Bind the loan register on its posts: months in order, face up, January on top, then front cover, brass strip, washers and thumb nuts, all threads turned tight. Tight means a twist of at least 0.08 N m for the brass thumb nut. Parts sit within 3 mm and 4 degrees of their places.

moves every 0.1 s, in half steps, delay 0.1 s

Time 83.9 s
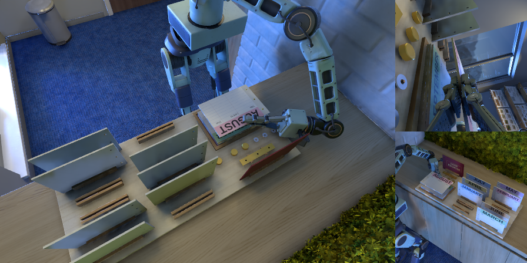C560 R551650347400500507500400501003e585594399

hold
hold
R500504500499500498500
R500508500499500494500
R500510500501500491500
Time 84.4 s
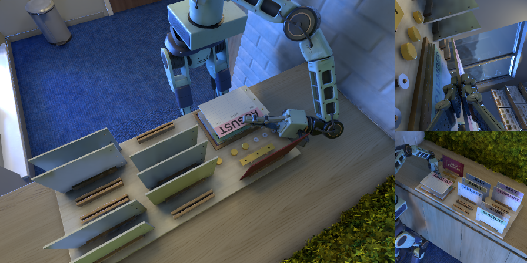C560 R551650347400500507500400501003e585595399

R500512500499500492500
R500512500499500492500
R502512499501500491500
R503510501501500491500
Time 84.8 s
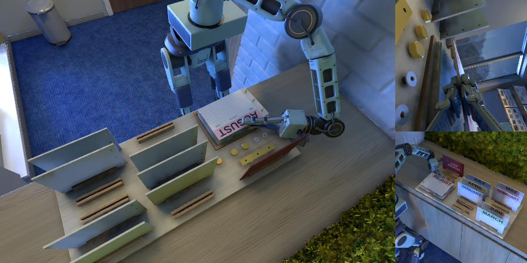C560 R551653347401508507492400502003e584592399

R500508500499498492510
R500504500498500496504
hold
R500500500500500500500
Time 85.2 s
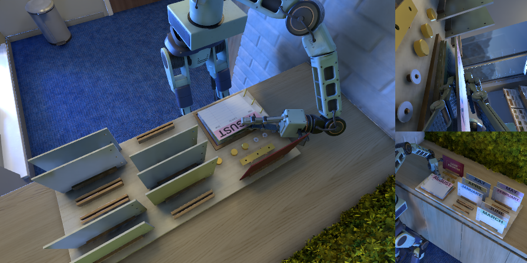C560 R551655347401512507488401502012e585590399

R502498499
R512500497497496497500
R525502493492492497500
R534504492489490496500
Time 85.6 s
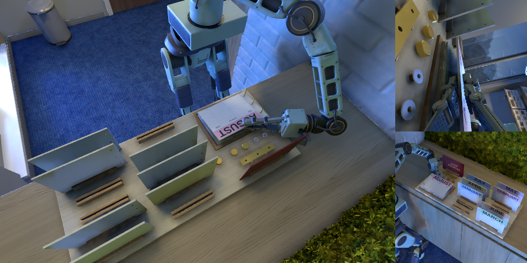C560 R553655346401513505487401504010e585590399

R533504490489488496500
R534496488491488495500
R532484488493488494500
R514454498485494491500
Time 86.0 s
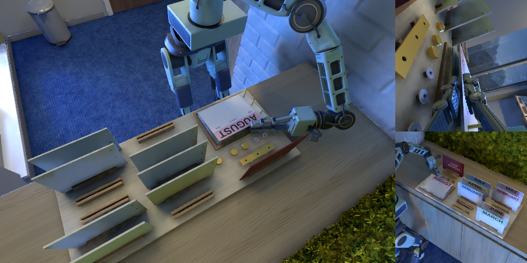C560 R559655345401516496484402509010e587590403

R491426508476502489516
R475414508471504484500e492376523
R470418502470504480500
R465428489468506481500
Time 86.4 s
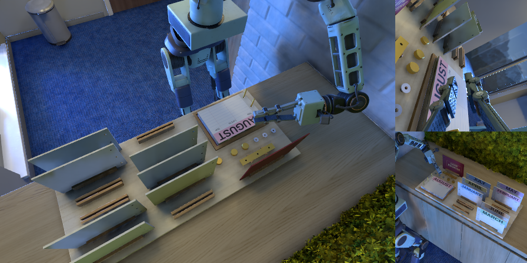C560 R559641345403523492475406524017e588570408

R461440475468506481500
R455448461466506482500
R452454455466506482500
R452458453466506482500
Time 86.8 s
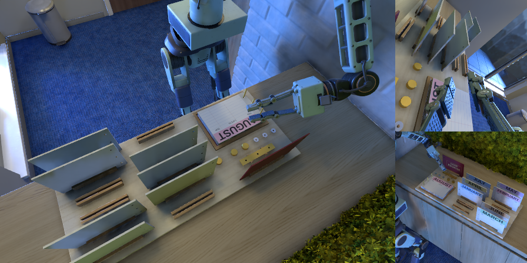C560 R550627340407535488463420547026e583551411

R451458451468504481500
R451458451468504481500
R451458451466504482500
R454460454466504482500
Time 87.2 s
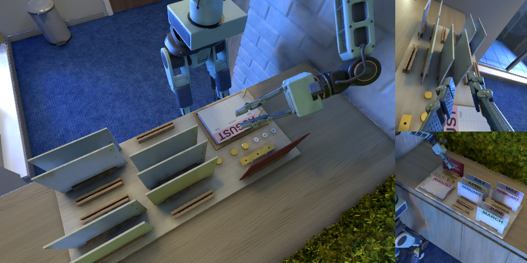C560 R538617328413546481454443569026e576540412

R452460453468504481500
R451466451469504483500
R447476447466504482500
R443500442466504482500
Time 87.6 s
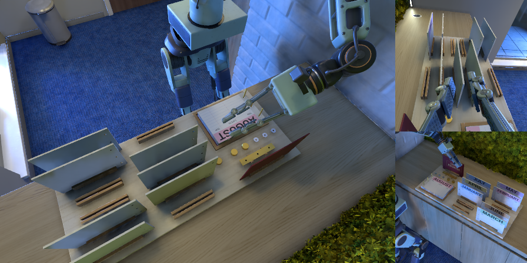C560 R528609317419552472451468581026e569532413

R436524436469504483500
R438548437474502485500
R446558445477502488500
R462546462483502492500
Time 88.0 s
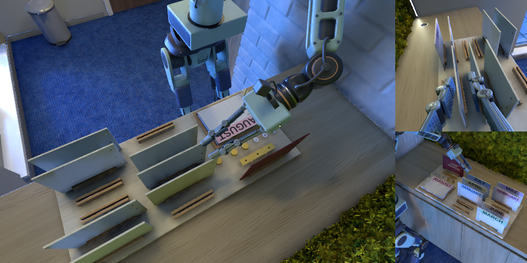C560 R516614305424554464451491587026e566534407

R476532475489500494500
R488518488
R493510494497498499500
R497506497499500498500
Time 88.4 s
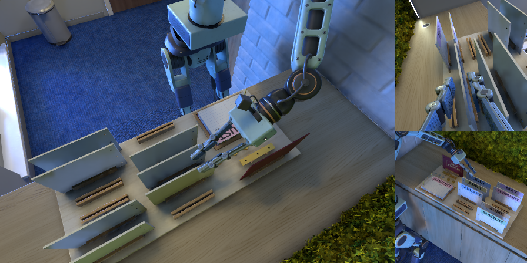C560 R510621299426554460452500588026e566539402

hold
hold
hold
R489510494
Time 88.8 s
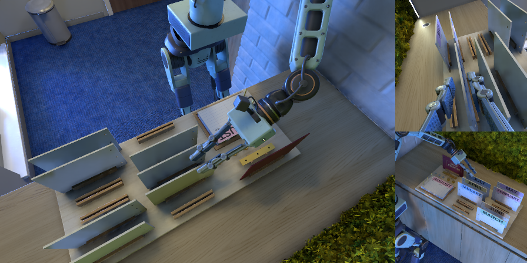C560 R509621298427555459452501588026e566539402

R477520488
R472532486
R474540485
R477536486
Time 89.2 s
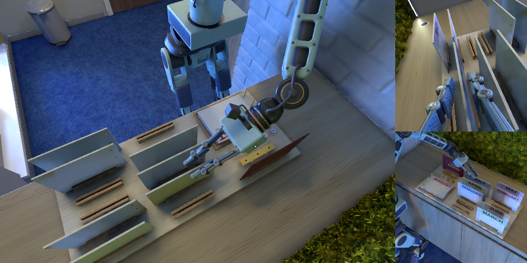C560 R504627296427555460452501588026e565542399

R483526490
R492512497
R497504499
hold
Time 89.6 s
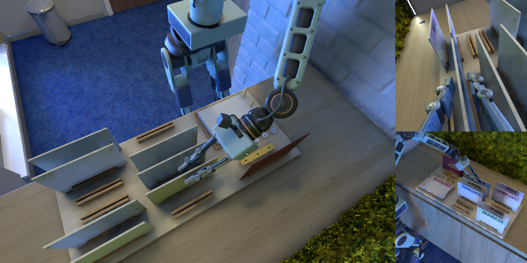C560 R501631294427555460452501588026e565546395

R500500500500500500474
hold
hold
hold
hold
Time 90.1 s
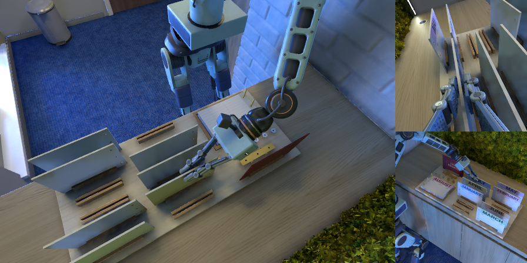C560 R502631294427555459452501588005e565546395

hold
R500498500
R500482500
R500464500
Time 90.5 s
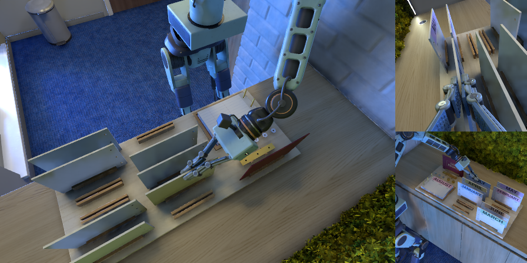C560 R502631294427555459452501588003e565546395

R503448503
R509436505501500502500e483458522
R520418511506500504500
R529404516509500505500
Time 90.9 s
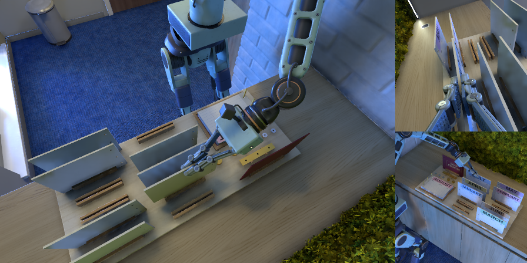C560 R503621294427555459452501588003e562539398

R535396520511500506500
R535398522512500508500
R541406530517500510500
R544420542523500514500
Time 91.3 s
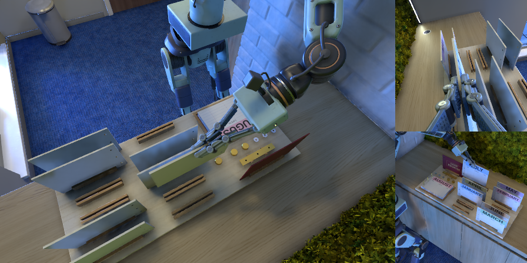C560 R508602298425555463452493587003e558529406

R542458552529502518500
R537494556532502519500
R531520558533500521500
R530528561535500520500
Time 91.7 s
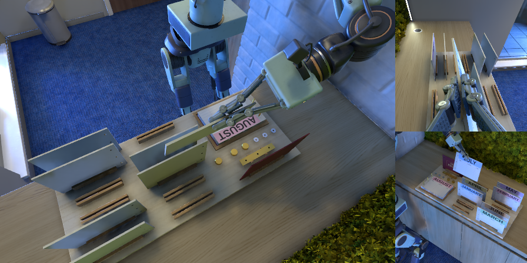C560 R518589310419552475454469583003e560527410

R528530560535502520500
R528532560535502520500
R528532560534500518500
R530532561534500518500
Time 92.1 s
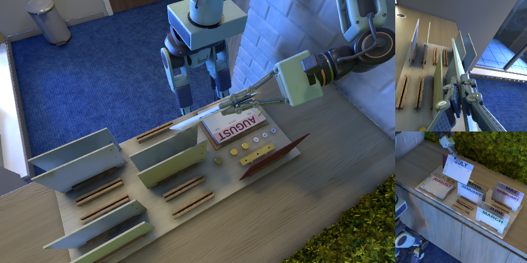C560 R524596323411544487461442572003e566532410

R530530561534502518500
R530530559534502518500
R529530562535502520500
R530530559534500518500
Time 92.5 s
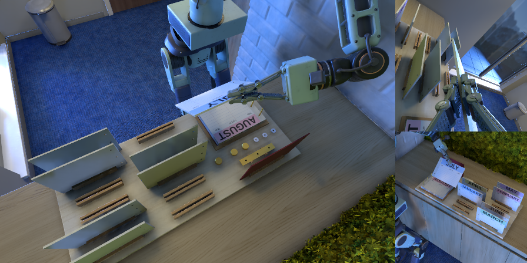C560 R530602335406535496469424557003e573537411

R530532559534500518500
R531536556534502518500
R533552547534502518500
R538574538533502516500
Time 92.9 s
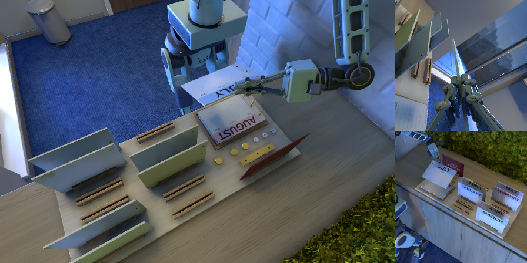C560 R537610349402519503483407532003e579545412

R538588518526500515500
R539598505523500512500
R536598498519500509500
R531594496517500508500
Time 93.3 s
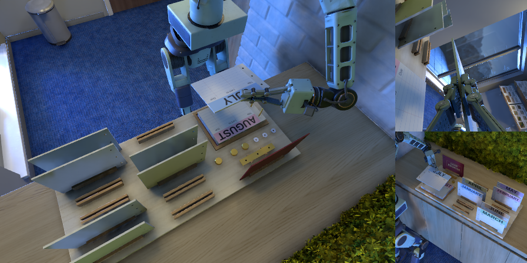C560 R546628354400506507494401512003e586565407

R523568497511500506500
R514540498508500503500
R508522499
R504512498
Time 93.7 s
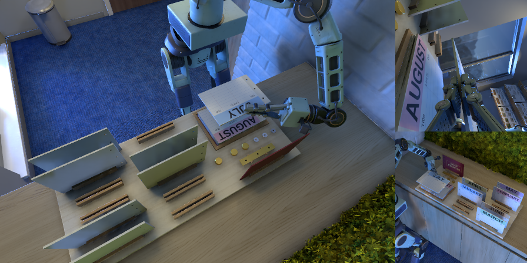C560 R551644354400500508500400502003e588584403

R501506497
hold
R500502500501498502500
hold
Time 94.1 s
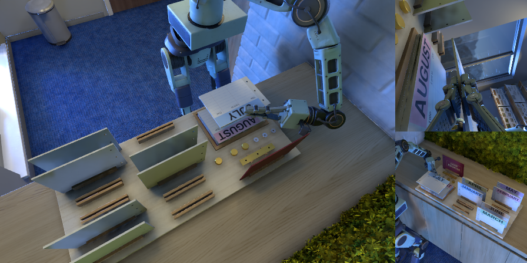C560 R552645354400501508499400502003e588586403

hold
hold
R498500486502502499500
R497504473
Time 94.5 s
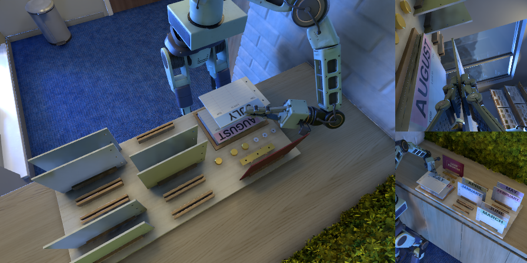C560 R552646354400500507500400502003e588586403

R496506469
R496504476
R497502484
R499504492
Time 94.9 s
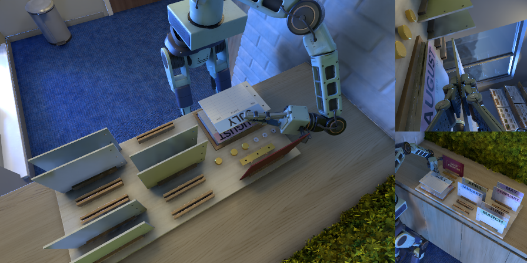C560 R551646348400500508500400501003e585591400

R499508498501500502500
R500510500
R500510500
R500508500
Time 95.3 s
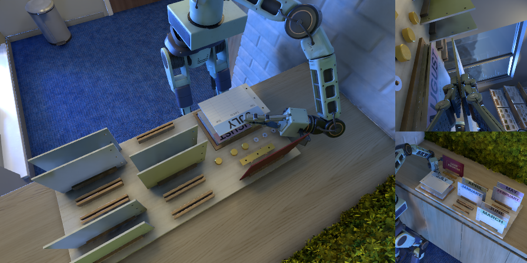C560 R551648347400500508500400501003e585593399

R500506500
R500504500
hold
hold
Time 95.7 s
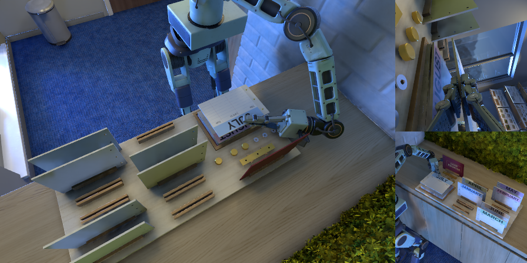C560 R551650347400500508500400501003e584595399

hold
R500504500500500496500
R500510500499500492500
R500514500499500492500
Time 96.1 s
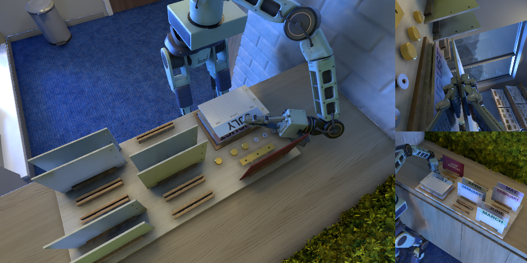C560 R551650347400502508498400501003e584594399

R500516500501500491500
R500514500501500491500
R500510500499500492510
R500506500500500496504
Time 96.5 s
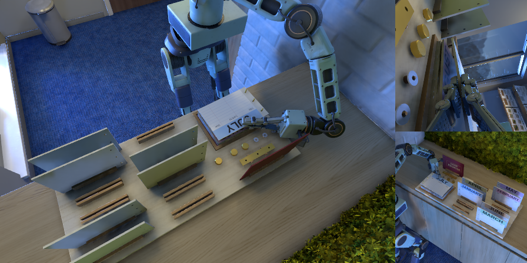C560 R551653347401509508492400501003e584592399

R500500500
hold
R502500499497498499500
R512500497495496498500
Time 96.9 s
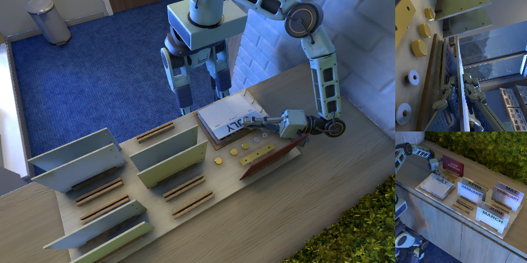C560 R551654347401510508490401501010e584591398

R522500495493494494500
R527502493491492493500
R531502491489490494500
R536500487492488497500
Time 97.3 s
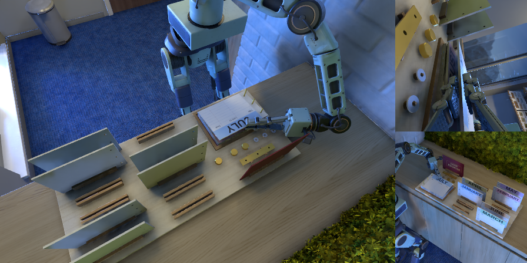C560 R555654346401514503487401506010e586590400

R538490486495486498500
R523462492494492496500
R504432500489498494500
R492408506485500491500e499392518
